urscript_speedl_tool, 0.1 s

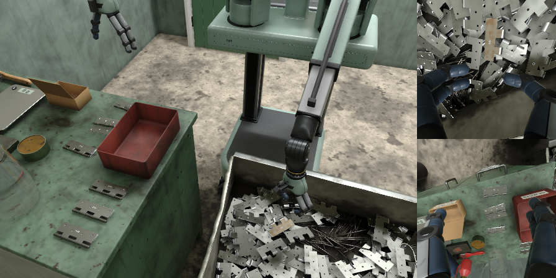R -311 452 889, -3 100 -2, 84 1 -54, 126, tips 0 -75 146, 12 74 147, -12 74 147. L 247 924 594, 6 99 -14, -48 15 87, 49, tips 0 33 131, 12 -32 132, -12 -32 132. Camera 1054, -3 71 71, 100 4 0

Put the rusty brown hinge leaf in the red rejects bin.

speedl(in_tool([0.008, 0.004, 0.106, 0.00, 0.00, 0.00]), a=5) # right
rq_move(0) # right
set_thumb([0.000, 0.000, 0.000]) # right
set_index([0.000, 0.000, 0.000]) # right
set_middle([0.000, 0.000, 0.000]) # right
speedl(in_tool([0.003, 0.016, 0.096, 0.00, 0.00, 0.00]), a=5) # left
rq_move(156) # left
set_thumb([0.000, 0.000, 0.000]) # left
set_index([0.000, 0.000, 0.000]) # left
set_middle([0.000, 0.000, 0.000]) # left
